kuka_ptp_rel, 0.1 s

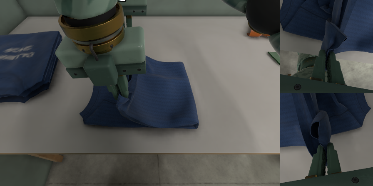R joints 124 -2 -86 60 -124 123 20, 596 39 949, 4 0 -100, 0 100 0, 6. L joints 140 25 -91 123 148 -96 125, 387 39 953, 0 -9 -100, 0 -100 9, 6. Torso joints 145. Base. Head 0 54. Camera 234 0 1164, 58 0 -81, 0 -100 0

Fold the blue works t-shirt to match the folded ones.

R: PTP_REL {A1 -1.33, A2 -1.06, A3 -0.07, A4 -0.43, A5 -0.48, A6 -1.36, A7 1.20}
R: GRIP(3.4)
L: PTP_REL {A1 -1.87, A2 2.16, A3 -0.41, A4 2.10, A5 -2.79, A6 1.32, A7 -0.52}
L: GRIP(4.4)
